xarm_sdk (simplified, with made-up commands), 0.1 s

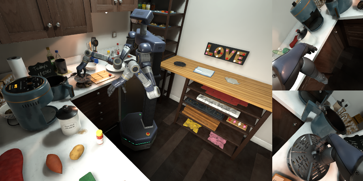R 616 -73 110, 0 0 -100, 84 55 0, 9, tips 15 34 124, 23 59 125, 6 57 125, -10 43 56, -22 42 51. L 332 414 210, 0 0 -100, -100 0 0, 96, tips 15 12 123, 21 -106 124, 4 -106 125, -13 -107 122, -28 -104 102. Base. Camera 439 1274 818, -23 -79 -56, -97 25 5
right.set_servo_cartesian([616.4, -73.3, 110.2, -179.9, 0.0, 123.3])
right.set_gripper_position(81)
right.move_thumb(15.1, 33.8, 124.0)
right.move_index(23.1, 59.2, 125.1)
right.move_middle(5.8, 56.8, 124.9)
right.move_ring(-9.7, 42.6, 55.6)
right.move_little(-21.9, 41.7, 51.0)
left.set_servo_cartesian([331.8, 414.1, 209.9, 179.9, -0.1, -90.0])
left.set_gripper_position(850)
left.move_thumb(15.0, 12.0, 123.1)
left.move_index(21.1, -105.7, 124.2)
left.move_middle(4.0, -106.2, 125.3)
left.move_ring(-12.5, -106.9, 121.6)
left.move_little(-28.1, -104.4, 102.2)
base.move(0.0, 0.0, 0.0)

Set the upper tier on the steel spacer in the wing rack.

right.set_servo_cartesian([616.9, -72.9, 109.8, -179.9, 0.0, 123.3])
right.set_gripper_position(0)
right.move_thumb(14.7, 47.8, 119.1)
right.move_index(22.1, 51.7, 122.6)
right.move_middle(5.7, 50.2, 121.9)
right.move_ring(-10.7, 42.5, 55.8)
right.move_little(-21.6, 41.7, 51.0)
left.set_servo_cartesian([331.7, 414.0, 210.0, 179.9, 0.0, -90.0])
